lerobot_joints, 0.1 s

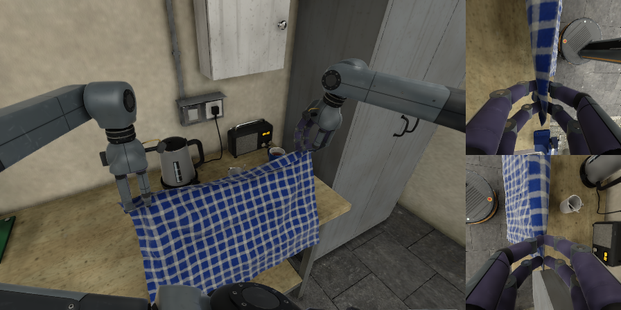R joints 104 0 -95 62 109 -76 14, 719 201 312, 7 29 -95, 67 69 26, 0, tips 22 -5 176, 22 7 177, -22 9 177, -22 -10 177. L joints 48 125 -54 104 -68 93 -150, 327 597 309, -15 -5 -99, -70 -71 13, 0, tips 22 6 177, 22 -13 176, -22 -8 176, -22 5 177. Torso joints 755. Camera 3 223 748, 78 26 -57, 31 -95 -2
{"right_j1.pos": 103.7, "right_j2.pos": -0.1, "right_j3.pos": -94.8, "right_j4.pos": 61.7, "right_j5.pos": 109.0, "right_j6.pos": -75.6, "right_j7.pos": 14.0, "right_grip.pos": 0, "right_thumb_x.pos": 22.1, "right_thumb_y.pos": -5.0, "right_thumb_z.pos": 176.2, "right_index_x.pos": 22.1, "right_index_y.pos": 6.8, "right_index_z.pos": 177.2, "right_middle_x.pos": -22.1, "right_middle_y.pos": 8.8, "right_middle_z.pos": 176.5, "right_ring_x.pos": -22.1, "right_ring_y.pos": -9.9, "right_ring_z.pos": 176.6, "left_j1.pos": 48.2, "left_j2.pos": 125.1, "left_j3.pos": -54.2, "left_j4.pos": 104.0, "left_j5.pos": -67.8, "left_j6.pos": 93.1, "left_j7.pos": -149.7, "left_grip.pos": 0, "left_thumb_x.pos": 22.4, "left_thumb_y.pos": 5.7, "left_thumb_z.pos": 176.7, "left_index_x.pos": 22.1, "left_index_y.pos": -12.7, "left_index_z.pos": 176.4, "left_middle_x.pos": -22.1, "left_middle_y.pos": -8.0, "left_middle_z.pos": 176.3, "left_ring_x.pos": -22.1, "left_ring_y.pos": 5.3, "left_ring_z.pos": 176.8, "t1.pos": 755.4}

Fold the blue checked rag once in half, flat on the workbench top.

{"right_j1.pos": 101.4, "right_j2.pos": -0.4, "right_j3.pos": -96.1, "right_j4.pos": 62.8, "right_j5.pos": 103.0, "right_j6.pos": -65.2, "right_j7.pos": 15.1, "right_grip.pos": 0, "right_thumb_x.pos": 22.1, "right_thumb_y.pos": 28.9, "right_thumb_z.pos": 153.9, "right_index_x.pos": 22.1, "right_index_y.pos": -42.9, "right_index_z.pos": 140.5, "right_middle_x.pos": -22.1, "right_middle_y.pos": -39.0, "right_middle_z.pos": 141.9, "right_ring_x.pos": -22.1, "right_ring_y.pos": 37.8, "right_ring_z.pos": 143.0, "left_j1.pos": 46.5, "left_j2.pos": 122.2, "left_j3.pos": -53.1, "left_j4.pos": 101.3, "left_j5.pos": -72.6, "left_j6.pos": 88.7, "left_j7.pos": -149.1, "left_grip.pos": 0, "left_thumb_x.pos": 22.1, "left_thumb_y.pos": -29.6, "left_thumb_z.pos": 153.3, "left_index_x.pos": 22.1, "left_index_y.pos": 35.8, "left_index_z.pos": 143.1, "left_middle_x.pos": -22.1, "left_middle_y.pos": 39.4, "left_middle_z.pos": 141.3, "left_ring_x.pos": -22.1, "left_ring_y.pos": -42.7, "left_ring_z.pos": 140.5, "t1.pos": 755.3}
